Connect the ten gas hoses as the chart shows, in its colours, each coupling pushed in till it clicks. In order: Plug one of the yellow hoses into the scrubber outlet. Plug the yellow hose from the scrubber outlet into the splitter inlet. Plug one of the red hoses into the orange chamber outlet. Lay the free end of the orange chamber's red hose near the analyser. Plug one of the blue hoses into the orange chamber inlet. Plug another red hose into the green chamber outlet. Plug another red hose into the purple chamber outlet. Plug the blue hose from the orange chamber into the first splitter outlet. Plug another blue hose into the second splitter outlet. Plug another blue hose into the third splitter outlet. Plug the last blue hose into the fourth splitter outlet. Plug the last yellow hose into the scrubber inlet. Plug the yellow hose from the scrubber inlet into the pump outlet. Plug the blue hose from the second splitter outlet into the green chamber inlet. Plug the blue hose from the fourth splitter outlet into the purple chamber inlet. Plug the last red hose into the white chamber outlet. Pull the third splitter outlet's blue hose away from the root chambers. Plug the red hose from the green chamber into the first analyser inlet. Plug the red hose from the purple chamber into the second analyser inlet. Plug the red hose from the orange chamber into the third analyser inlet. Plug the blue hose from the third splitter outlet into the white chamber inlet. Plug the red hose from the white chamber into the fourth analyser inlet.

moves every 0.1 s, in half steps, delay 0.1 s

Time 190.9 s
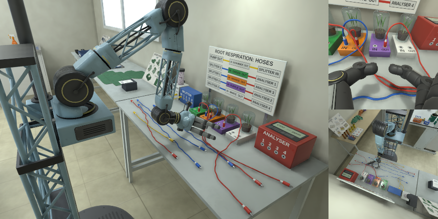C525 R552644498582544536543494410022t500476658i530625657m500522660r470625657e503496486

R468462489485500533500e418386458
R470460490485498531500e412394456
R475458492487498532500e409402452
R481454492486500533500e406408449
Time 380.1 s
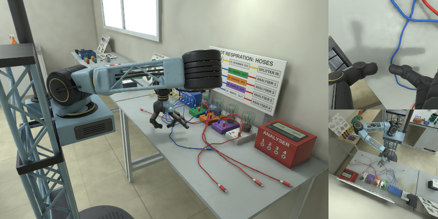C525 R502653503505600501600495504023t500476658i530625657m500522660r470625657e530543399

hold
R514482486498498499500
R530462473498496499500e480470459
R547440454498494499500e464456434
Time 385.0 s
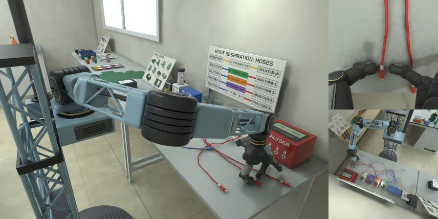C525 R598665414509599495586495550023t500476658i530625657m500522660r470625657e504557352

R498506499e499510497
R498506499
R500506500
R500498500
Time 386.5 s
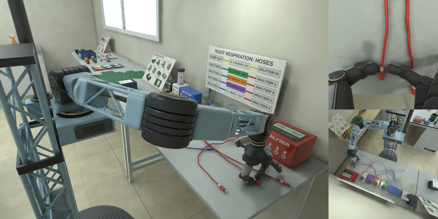C525 R598666414509599495586495550015t500480658i530625657m500518660r470625657e504558352

Rt500503500m500495500
Rt500503500m500495500
Rt500504500m500495500
Rt500504500m500495500
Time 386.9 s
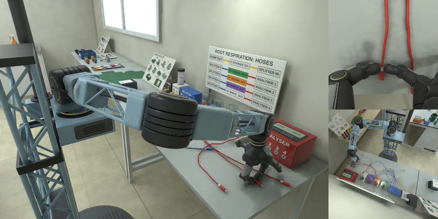C525 R598666414509599495586495550006t500483658i530625657m500512660r470625657e504558352

Rt500504500m500495500
Rt500502499i500499501m500496498r500499501
Rt500503498i500496503m500494497r500496504
R500500500i500495504r500494505
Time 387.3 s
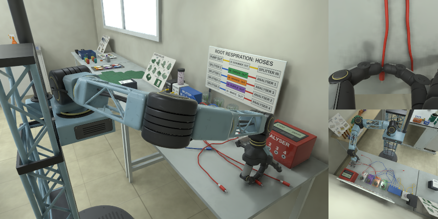C525 R598665414509599495586495550001t500485658i530624657m500509661r470624657e504558352

R500496500i500495504m500494497r500494505
R500492500t500503498i500495504r500497502
R500486500r500497502
R500482500
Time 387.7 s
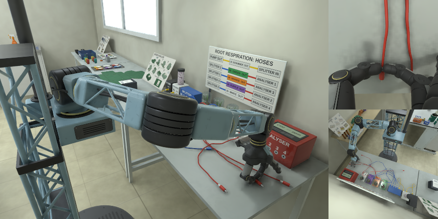C525 R598664414509599495586495550001t500485658i530618662m500509661r470618662e504557352

R500470500
R500464500
R500474500
hold
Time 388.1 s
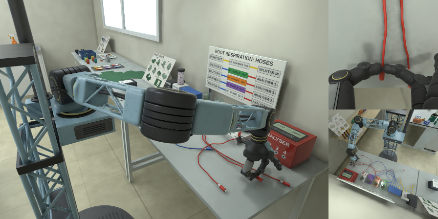C525 R598658414509599495586494550001t500485658i530616664m500509661r470616663e503554352

R500500500
hold
R497498501499500497500
R498490504496492490500
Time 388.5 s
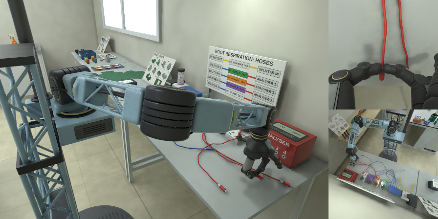C525 R598658414509599495586494550001t500485658i530616664m500509661r470616663e503553352

R498480506490482481500
R497468514488470471500
R497458518486458464500e462460472
R495452522488450461500e452466463
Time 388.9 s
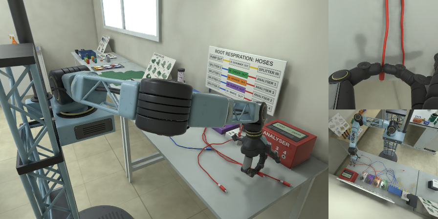C525 R598653416526596491575485564001t500485658i530616664m500509660r470616664e498546348

R494452526493448465500
R492464525497458475500e462468476
R494480521502470486500e476462490
R495490522506476491500e488442508
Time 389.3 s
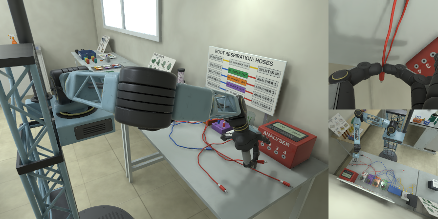C525 R597644421549587499546476586001t500485658i530616664m500509660r470616664e491539343

R495490522505476493500e498410532
R495488522504476495500e503396546
R495494524503476497500e509392562
R494498519504478500500e515390580
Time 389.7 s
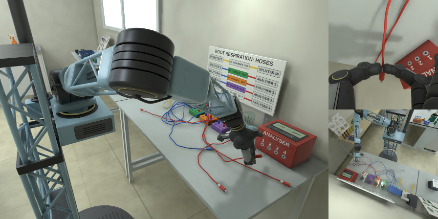C525 R596642426552585510529471591001t500485658i530616664m500509660r470616664e491519353

R494500519506480500500e520392594
R494498519506482500500e523402604
R494498519506482502500e522414610
R494498519506480502500
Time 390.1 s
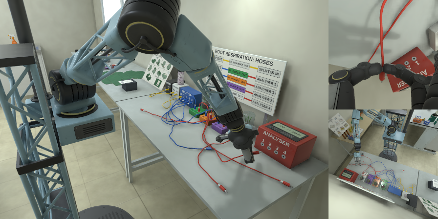C525 R595643430550584521515468593001t500485658i530616664m500509661r470616664e496499372

R497498518506480502500
R498502516506484502500e531450616
R500502517503484503500e529466604
R498502514502486505500
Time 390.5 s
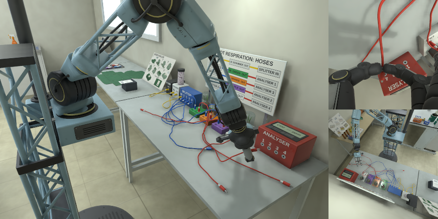C525 R595643434546583531503464593001t500485658i530616664m500509661r470616664e501489394

R498502514502486505500
R500504515502486505500
R499506513502486505500
R501504513502486505500
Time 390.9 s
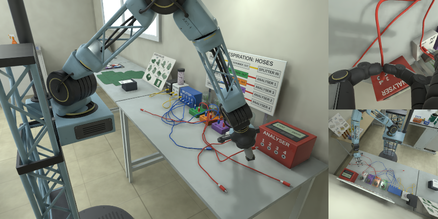C525 R594643437539584537494462592001t500485658i530616664m500509661r470616664e505488405

R500504515503486503500
R505510519502478505500
R515518528501466513500
R523526535501456520500
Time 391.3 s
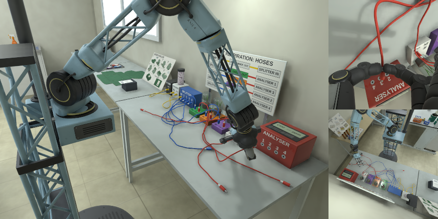C525 R595645441530585544483460590001t500485658i530616664m500509661r470616664e510492412

R526532537495450524500
R528534531489448526500
R532532532482450527500
R534532533477454525500
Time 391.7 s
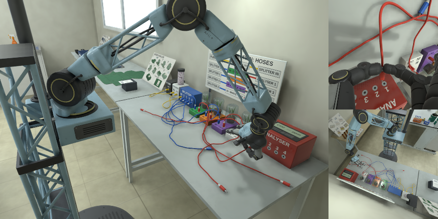C525 R600651448498589545458458581000t500485658i530616664m500509660r470616664e523508428

R537526530482470517500
R539520527e526558543
R526510515
R510504508
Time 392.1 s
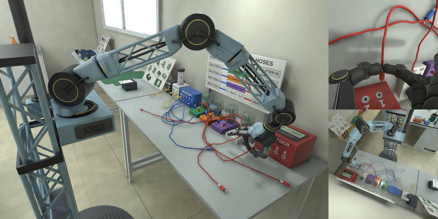C525 R607656453482592535449461576000t500485658i530616664m500509660r470616664e529521438

R501500503
hold
hold
R504498502
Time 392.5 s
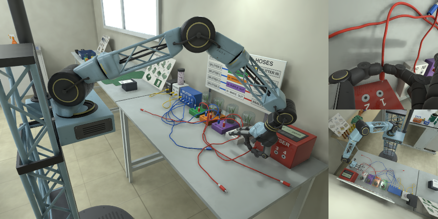C525 R608656454482592535449461576000t500485658i530616664m500509660r470616664e529521438

R508496501
R510496502
R509496504
R509496504
